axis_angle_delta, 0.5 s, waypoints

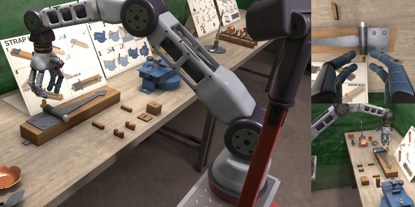R 996 100 138, -5 0 -100, 0 100 0, 30, tips 19 -23 146, 18 23 147, -18 23 147, -18 -23 146. Base. Camera 159 788 695, 43 -76 -48, -83 -54 11

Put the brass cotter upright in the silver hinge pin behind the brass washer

position: -3.9 0.0 6.9; rotation: -0.11 0.99 -0.01 0.1; gripper: 3.0; thumb: 0.0 0.0 0.0; index: 0.0 -0.1 0.0; middle: 0.0 0.0 0.0; ring: 0.0 0.0 0.0
base: 0.0 0.0 0.0
